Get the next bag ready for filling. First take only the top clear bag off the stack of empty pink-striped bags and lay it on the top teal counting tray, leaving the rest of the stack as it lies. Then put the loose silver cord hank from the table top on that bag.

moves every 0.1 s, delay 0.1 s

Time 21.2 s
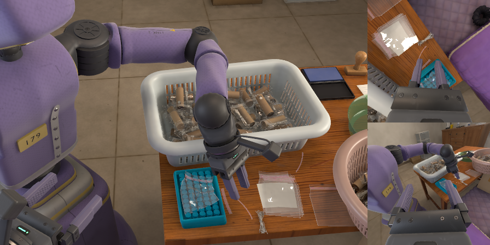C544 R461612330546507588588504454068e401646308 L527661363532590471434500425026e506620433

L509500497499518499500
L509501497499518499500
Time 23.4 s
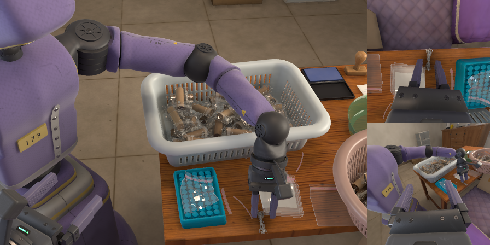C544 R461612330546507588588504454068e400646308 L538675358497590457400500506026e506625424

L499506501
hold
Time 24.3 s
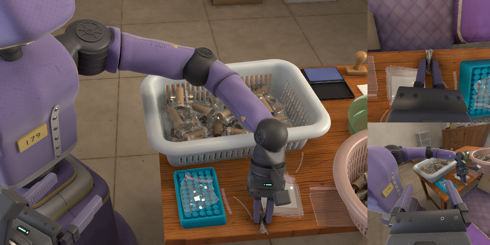C544 R461612330546507588588504454068e400646308 L538678358497590457400500506012e506627423

L499498501
L499494501500499500500
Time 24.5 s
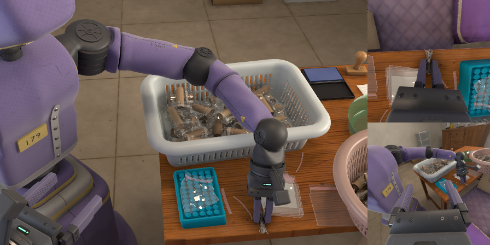C544 R461612330546507588588504454068e400646308 L538678358497590457400500506011e506627424

L498488501500497500500
L496481501500494500500
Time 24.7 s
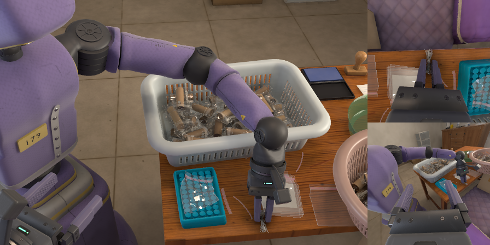C544 R461612330546507588588504454068e400646308 L538676358498590457400500505011e506626424

L494477502501491500500
L493479502500488500500
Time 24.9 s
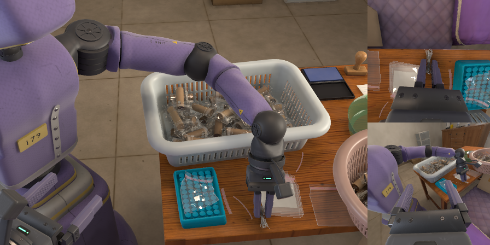C544 R461612330546507589588504454068e400646308 L538672358500590457400500499011e506625426

L492484502500487500500
L492488502500488500500
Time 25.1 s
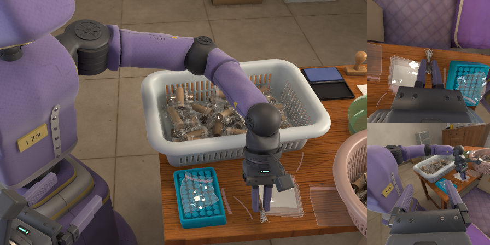C544 R461612330546507589589504454068e400646308 L536668359505590457401500489011e506622428

L493491502500490500500
L495494501500493501500
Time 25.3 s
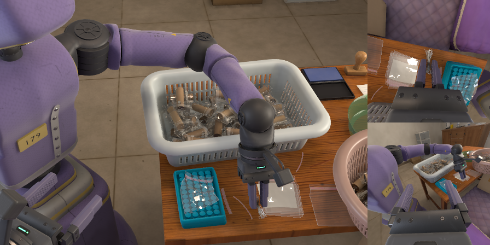C544 R461612330546507589589504454068e400646308 L535665359509590458402500480011e506621430

L497497501500495501500
L498498501
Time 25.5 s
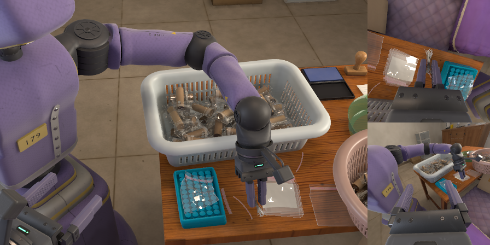C544 R461612330546507589588504454068e401646308 L534665359510590459403500476011e506621431

hold
hold
hold
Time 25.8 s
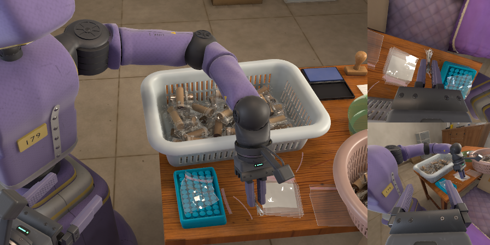C544 R461612330546507589588504454068e401646308 L534664359510590459403499474011e506621431

L497499501500497500500
L495498502500494500500
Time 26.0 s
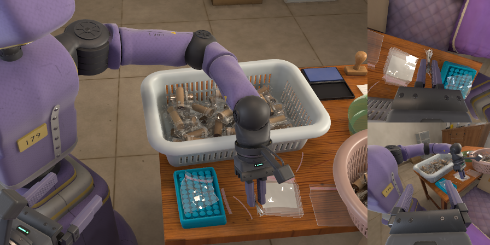C544 R461612330546507588588504454068e400646308 L534664359511590459404499474011e506621431

L493496502500490499500
L490496503500486500500
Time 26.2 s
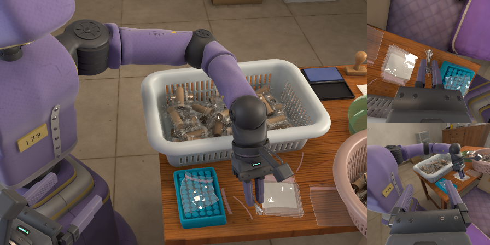C544 R461612330546507588588504454068e400646308 L533664360513590459405500468011e506620432

L489496504500483500500e500496501
L489495504501482500500e501494498
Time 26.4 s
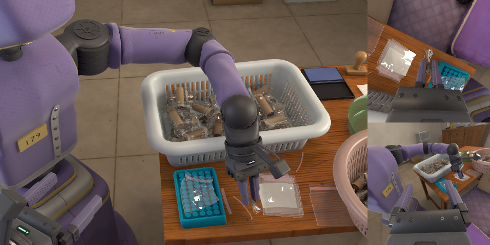C544 R461612330546507589588504454068e400646308 L531663360518590461410500457011e506620433

L488495503500482500500e501498497
L488497504500482500500
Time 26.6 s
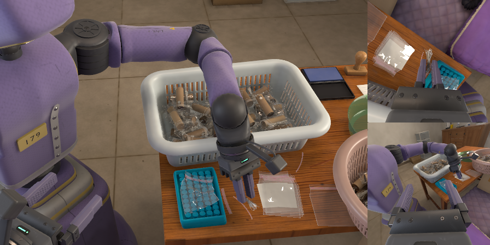C544 R461613330546507589588504454068e400645308 L528662361524590465417500445011e506619433

L488497504500482500500
L488497504500482500500
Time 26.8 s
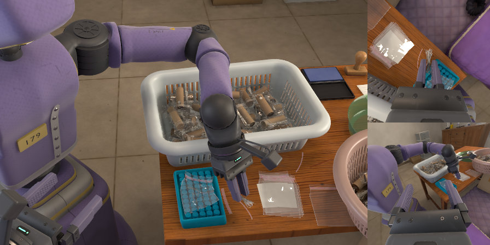C544 R461612330546507589589504454068e401646308 L526662362529590468425500434011e506619433

L488497504500481500500
L487497505500481500500
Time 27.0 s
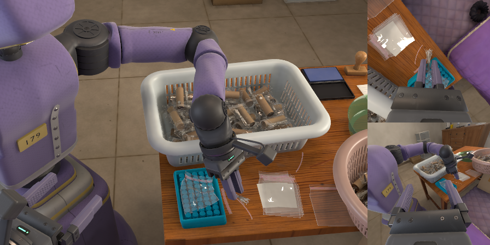C544 R461612330546507589589504454068e401645308 L523661363533590472435500424011e506619432

L487498505501482500500
L488499504501482500500
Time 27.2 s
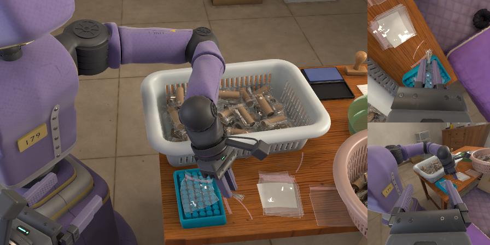C544 R461612330546507589588504454068e401645308 L520660364537590477447500415011e506619431

L487499504500482500500
L487499505500482500500
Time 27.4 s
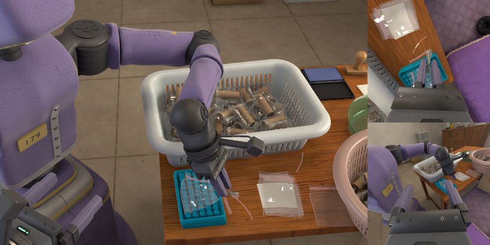C544 R461612330546507588588504454068e401645308 L518660364540590483459501409011e506619429

L487499505500482500500
L487499505500482500500
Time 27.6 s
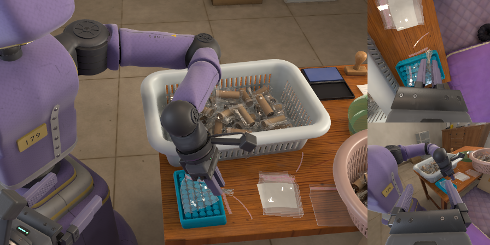C544 R461612330546507588588504454068e400645308 L515660365542590488473500404011e507620426

L488501505500482500500
L488502505500483500500e500501486
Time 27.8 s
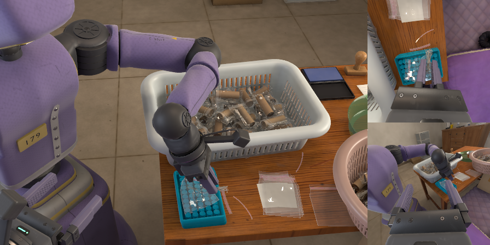C544 R461612330546507588588504454068e400645308 L512660366543590494486500401011e507621424

L489503504500485500500e500497487
L491505503500487500500e500496489
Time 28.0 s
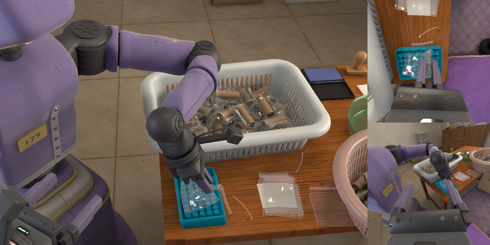C544 R461612330546507588588504454068e400645308 L511661367544590498496500400011e507621421

L491510503500492501500e500497492
L491515503500496501500e500500495
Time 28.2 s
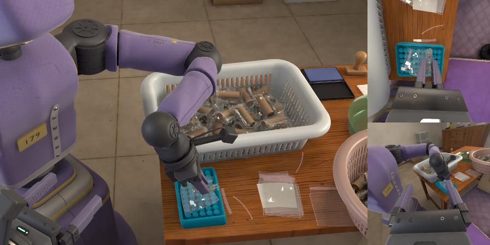C544 R461612330546507588588504454068e400645308 L508663367544590504508500400011e507620419

L494516502e499504496
L497516502e499506498
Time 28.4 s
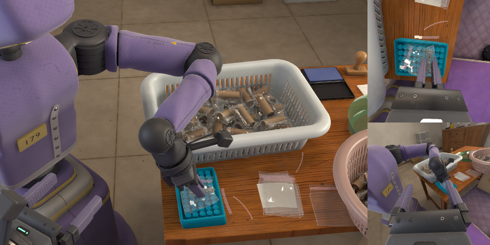C544 R461612330546507588588504454068e400645308 L507666368543590504510500401011e507620418

L499512502500500500500
L500507501
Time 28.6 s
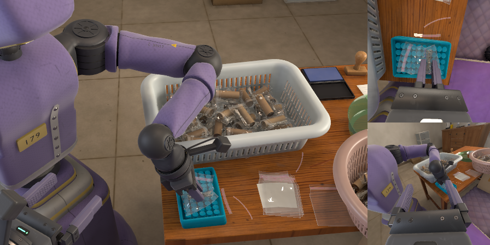C544 R461613330546507588588504454068e400645308 L506670368543590505510500401011e507621418

hold
hold
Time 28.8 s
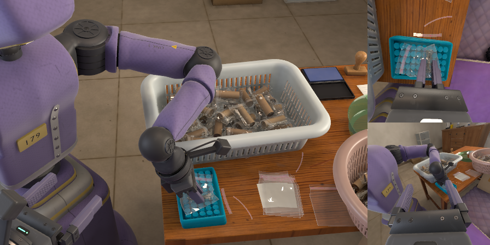C544 R461612330546507588588504454068e400645308 L506671368543590505510500401011e507622418

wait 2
L499499501500500500510
L499499501500500500509
hold
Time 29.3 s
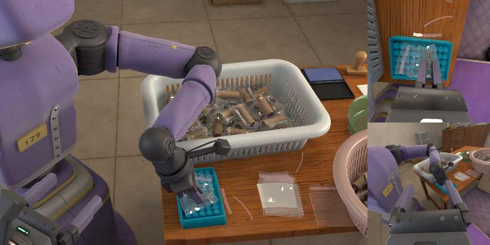C544 R461612330546507588588504454068e400645308 L506671368543590505510500401011e507622418

hold
L500498501
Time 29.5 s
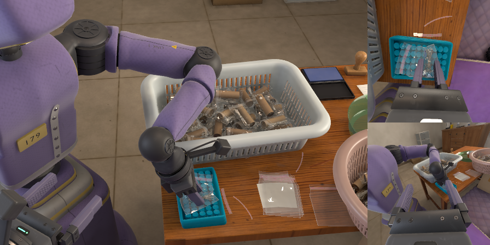C544 R461612330546507588588504454068e400645308 L506671368543590505510500401021e507622418

L500494501
L499489501
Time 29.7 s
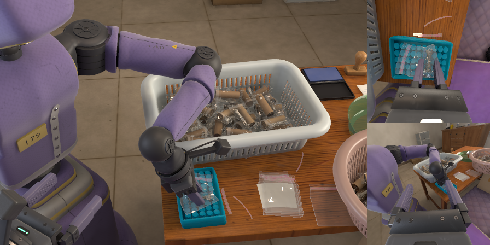C544 R461612330546507588588504454068e400645308 L506671368543590505510500400020e507622418

L499482501
L499479500
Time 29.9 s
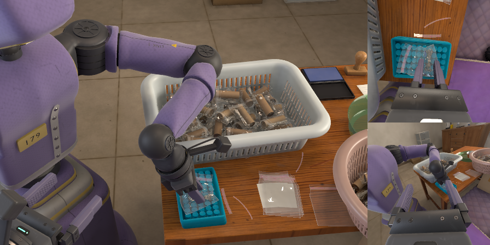C544 R461612330546507588588504454068e400645308 L506669368543590505510500401020e507621418

L499483500
L499489501e501491499
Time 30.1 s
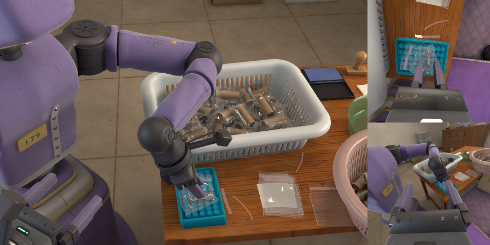C544 R461612330546507589588504454068e400645308 L506664368543590505510500400020e507619418

L500494501
hold
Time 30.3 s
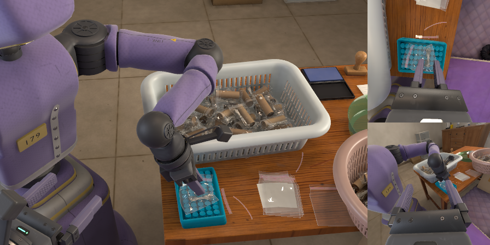C544 R461612330546507589588504454068e400645308 L506662368543590505510500400020e507617418

hold
L497494500500500500540
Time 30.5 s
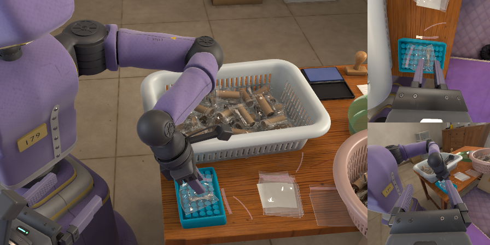C544 R461612330546507589588504454068e400645308 L506661368543590505510500400020e507616418

L495488499500500500540e500490495
L493478496500500500540e499479490
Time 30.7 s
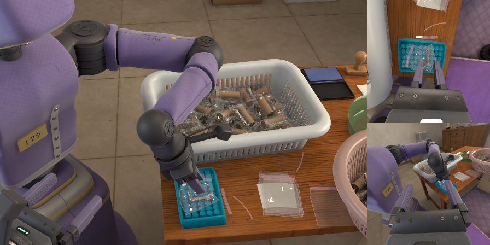C544 R461612330546507588588504454068e400645308 L506661368543590505510501401020e507616417

L490470494500500500531e498472488
L489468494e496470488
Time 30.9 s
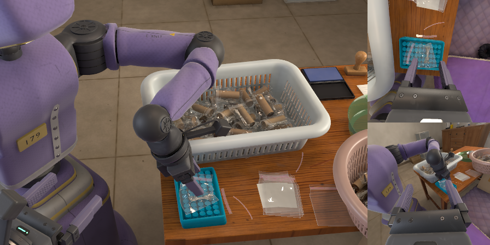C544 R461612330546507589588504454068e400645308 L505656367543590505510500400052e507611416

L491472496e495470491
L493480497e495478495
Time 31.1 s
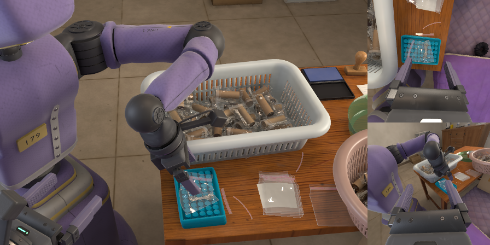C544 R461612330546507589589504454068e400645308 L502649365543590505510500400068e507604413

L495487498e497487497
Le499495499
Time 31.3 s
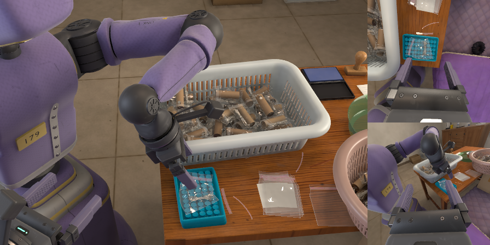C544 R461612330546507589589504454068e400645308 L501644364543590505510500401068e505598412

L499497501
hold
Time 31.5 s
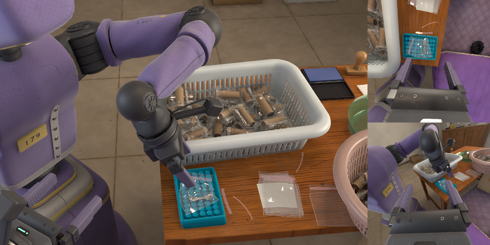C544 R461613330546507589588504454068e401645308 L500643364543590505510500400068e505597412

hold
L500500501
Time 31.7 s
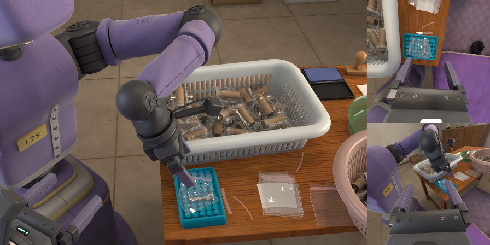C544 R461612330546507588588504454068e400645308 L500642364543590505510501401068e505597412

hold
hold
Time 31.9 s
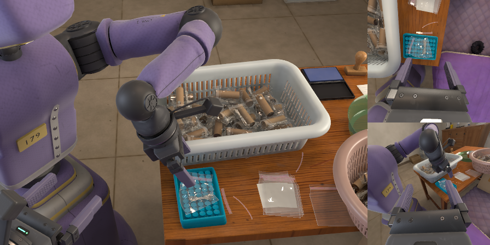C544 R461612330546507588588504454068e400645308 L500642364543590505510501400068e505597412

hold
hold
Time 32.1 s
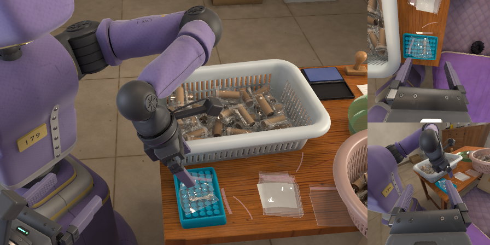C544 R461612330546507588588504454068e400645308 L500642364543590505510501400068e505597412

hold
hold
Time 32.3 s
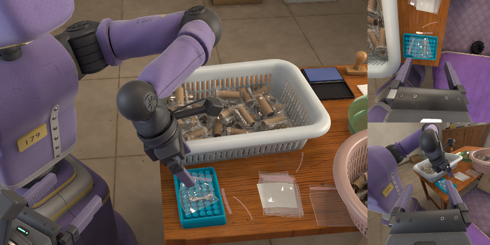C544 R461612330546507588588504454068e400645308 L500642364543590505510501400068e505597412

done
